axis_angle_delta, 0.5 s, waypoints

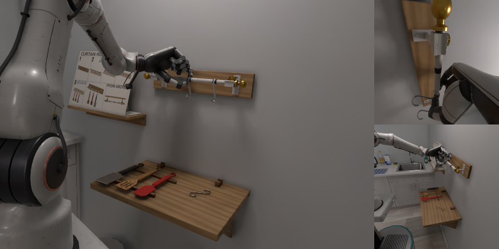R 696 200 427, 48 -76 -44, 80 18 57, 11, tips 24 43 155, 25 87 157, 9 64 89, -15 61 80, -31 59 72. Base. Camera -42 -453 448, 73 65 -20, 67 -74 7

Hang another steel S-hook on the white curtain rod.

rotation: 0.81 0.55 -0.18 0.4; gripper: 1.2; thumb: 0.0 -0.1 0.0; index: 0.0 0.1 0.0; middle: 0.0 -0.1 0.0; ring: 0.0 0.0 0.0; little: 0.1 0.0 0.0
base: 0.0 0.0 0.0
